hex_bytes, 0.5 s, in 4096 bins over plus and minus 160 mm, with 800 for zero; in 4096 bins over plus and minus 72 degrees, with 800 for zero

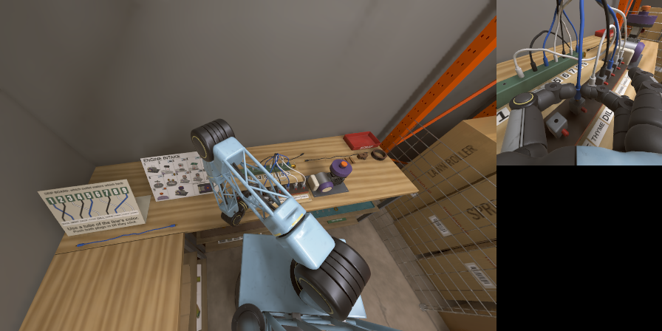R 97 902 506, 66 22 72, 73 1 -68, 5, tips 0 -17 158, 30 94 176, 0 11 160, -30 95 176. Base. Head 3 53. Camera 1004, 0 80 60, 100 0 0

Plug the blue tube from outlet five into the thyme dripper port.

77080181D800800800FFF8008147F38008008008007ED7ED800800800800800800800800
